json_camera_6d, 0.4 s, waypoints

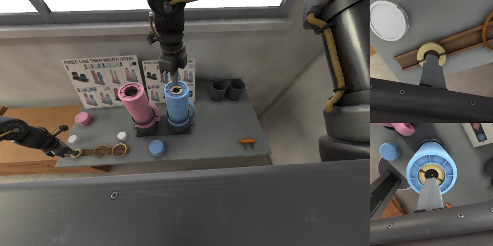R -38 -165 487, 1 50 87, 38 -80 46, 0. L -604 158 665, 0 49 87, 86 45 -25, 0. Base. Camera 692, 0 -49 -87
{"right": {"position": [-0.038, -0.165, 0.487], "rotation": [-0.926, -0.323, 0.193, 0.377, -0.805, 0.459], "gripper": 0.000}, "left": {"position": [-0.604, 0.158, 0.665], "rotation": [0.511, -0.746, 0.427, 0.860, 0.446, -0.249], "gripper": 0.000}, "base": [0.000, 0.000, 0.000]}

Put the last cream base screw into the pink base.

{"right": {"position": [-0.038, -0.165, 0.487], "rotation": [-0.926, -0.323, 0.193, 0.377, -0.804, 0.459], "gripper": 0.000}, "left": {"position": [-0.605, 0.166, 0.678], "rotation": [0.530, -0.737, 0.420, 0.848, 0.461, -0.261], "gripper": 0.009}, "base": [0.000, 0.000, 0.000]}
